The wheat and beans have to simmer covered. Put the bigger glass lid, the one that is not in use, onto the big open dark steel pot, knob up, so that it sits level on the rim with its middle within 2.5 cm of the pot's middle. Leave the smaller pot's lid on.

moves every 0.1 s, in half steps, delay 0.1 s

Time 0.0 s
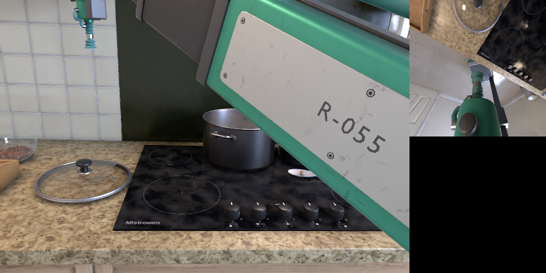C519 R443514408500600500567500574040e458474390

hold
R499508503
R499522503
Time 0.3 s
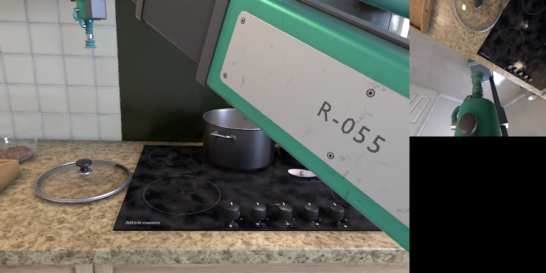C519 R443514408500600500567500574040e458474390

R495544506
R495564510
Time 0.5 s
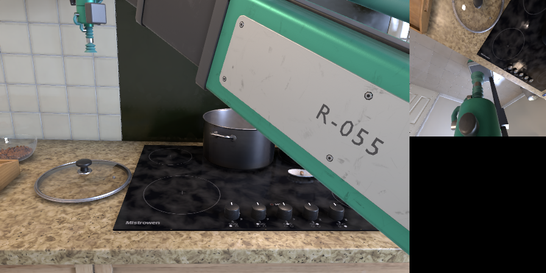C519 R442517408500600500567500574040e457476390

R492580513
R489596518
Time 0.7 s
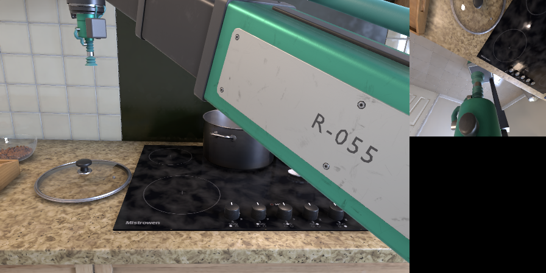C519 R442524409500600500567500574040e457482390

R483604524
R479604532
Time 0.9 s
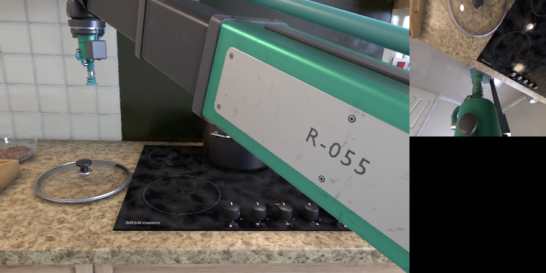C519 R440535411500600500567500574040e456490392

R470594543
R463584556
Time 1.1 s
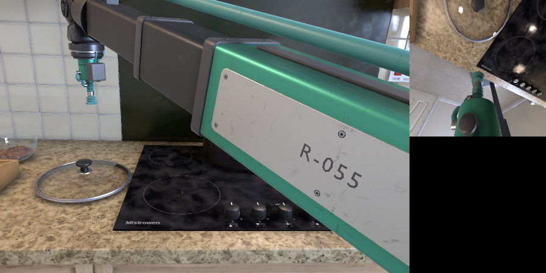C519 R438546415500600500567500574040e454500395

R456572566
R450564573
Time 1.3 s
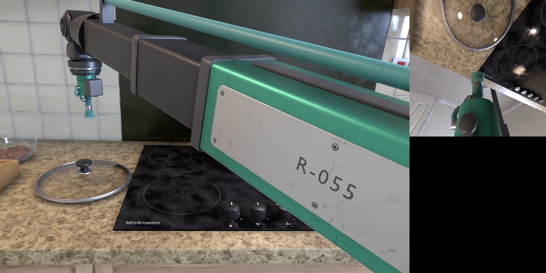C519 R434555421500600500567500574040e450508400

R448562575
R450564575
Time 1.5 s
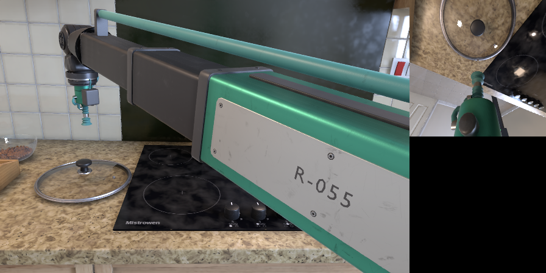C519 R428561429500600500567500574040e445514408

R459564561
R470558543
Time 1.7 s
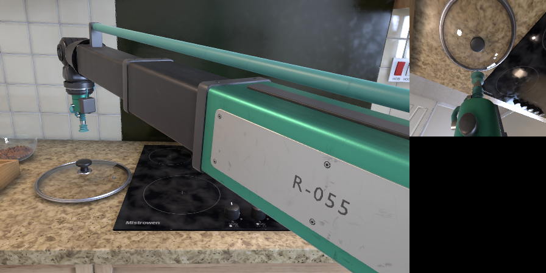C519 R423568437500600500567500574040e440520416

R481546527
R492532513
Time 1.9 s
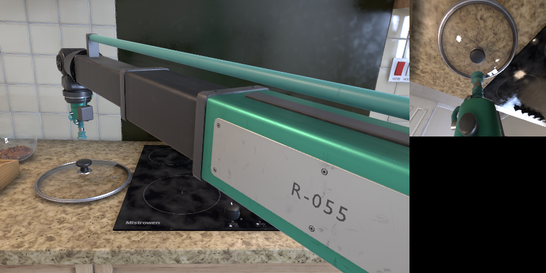C519 R421573440500600500567500574040e436526421

R497520505
R500510500
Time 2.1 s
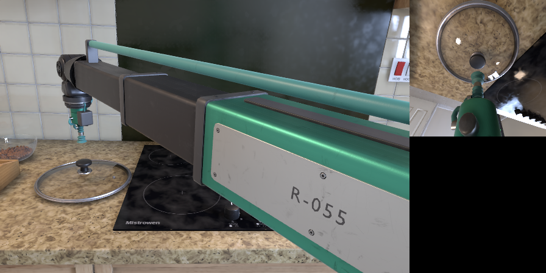C519 R420577442500600500567500574040e435529422

hold
hold
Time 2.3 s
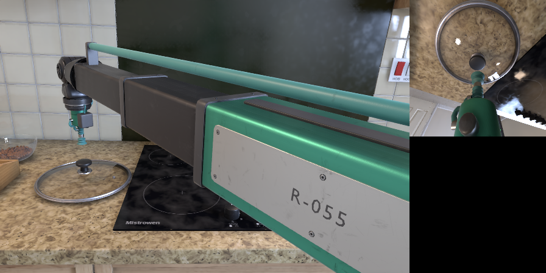C519 R420578442500600500567500574040e435530423

R500502500
R499512498
R499524498
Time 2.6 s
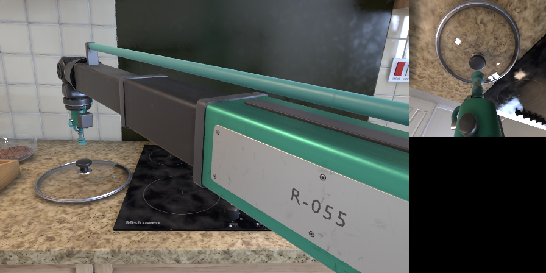C519 R420578442500600500567500574040e435530423

R501538497
R501546497500500500460
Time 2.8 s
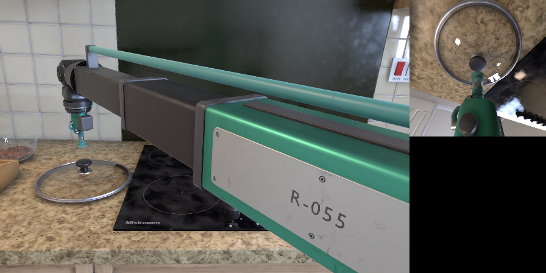C519 R420581442500600500567500574040e435532422

R502542499
R500532500
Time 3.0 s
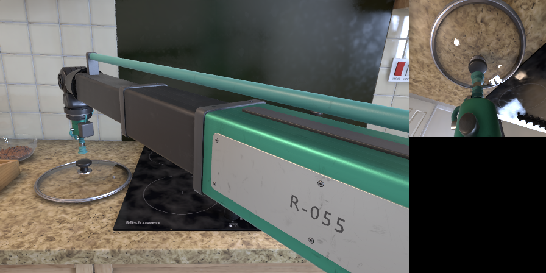C519 R420585442500600500567500574040e435537422

R500522500
R500516500
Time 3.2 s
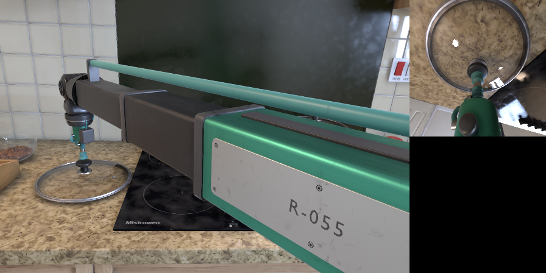C519 R420589442500600500567500574000e436540422

R500510500
R500508500
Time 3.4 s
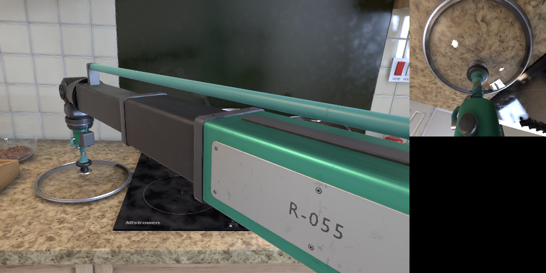C519 R420591442500600500567500574000e436541422

hold
hold
R500500500
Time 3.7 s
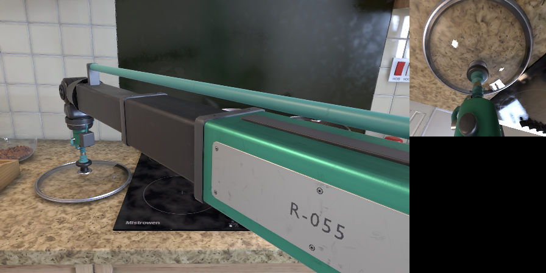C519 R420591442500600500567500574000e435541422

R500492500
R500474500
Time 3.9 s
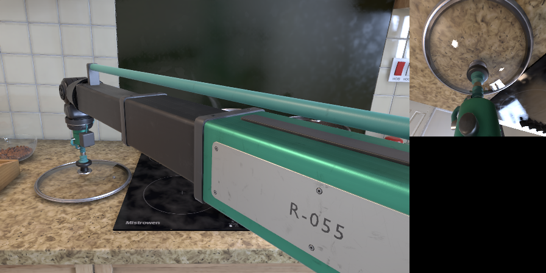C519 R420591442500600500567500574000e435541422

R500454500
R500434500
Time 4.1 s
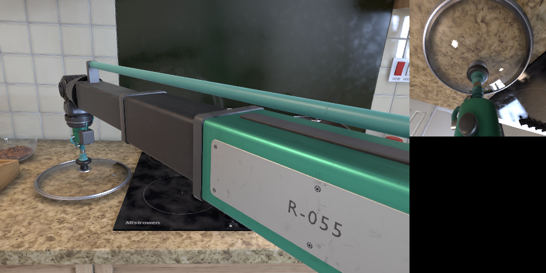C519 R420588442500600500567500574000e436540422

R500418500
R500418500
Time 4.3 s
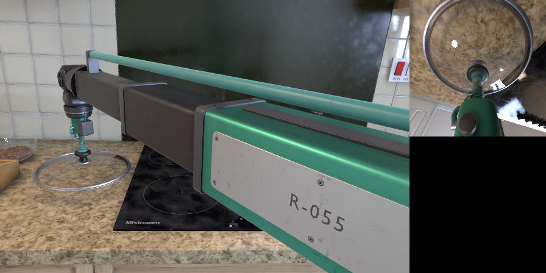C519 R420583442500600500567500574000e435534422

R501428497
R500448500
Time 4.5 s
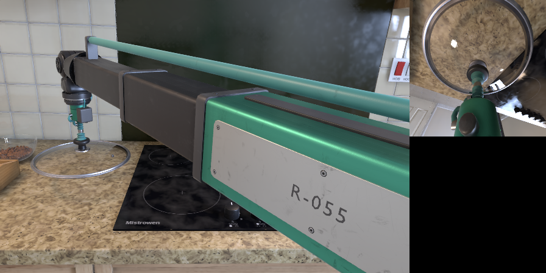C519 R420573442500600500567500574000e435527422

R500468500
R500482500
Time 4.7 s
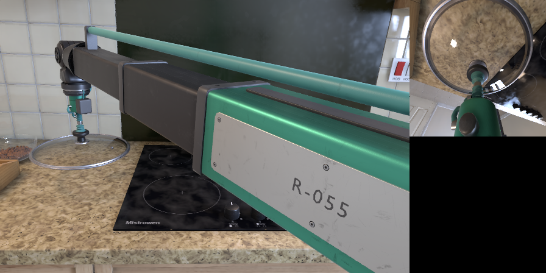C519 R420568442500600500567500574000e435522422

hold
R500494500
